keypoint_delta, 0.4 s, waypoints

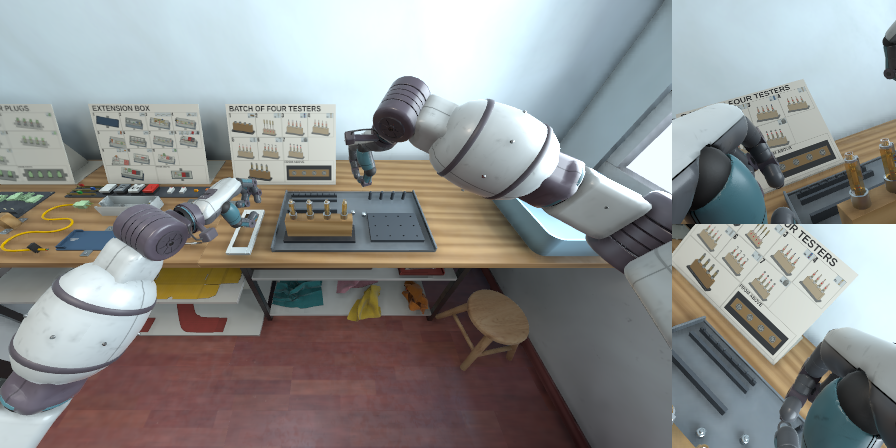R 68 364 544, 1 100 1, -28 -1 96, 0, tips 24 41 134, 27 69 136, 9 56 78. L -218 411 471, 40 80 45, -7 51 -85, 10, tips 24 -36 133, 26 -80 135, 9 -54 92. Base. Head 0 45. Camera 545, 0 71 71, 100 0 0

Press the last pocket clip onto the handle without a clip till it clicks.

R464512451498500504494501493t501507497i501494497m500500501 L500500500t500500500m499500500 B500500500
